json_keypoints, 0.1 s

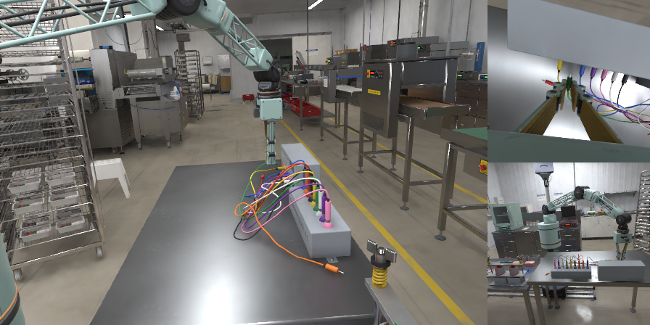R 802 -704 106, 0 1 -100, -100 -7 0, 12. Base. Camera -520 -578 473, 96 -1 -27, -3 -100 -6
{"arm": {"points": [803.0, -706.0, 225.8, 818.6, -703.3, 105.8, 786.3, -705.6, 105.9]}, "base": [0.0, 0.0, 0.000]}

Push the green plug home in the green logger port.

{"arm": {"points": [804.9, -712.9, 197.0, 815.3, -712.0, 77.0, 794.9, -712.2, 77.0]}}
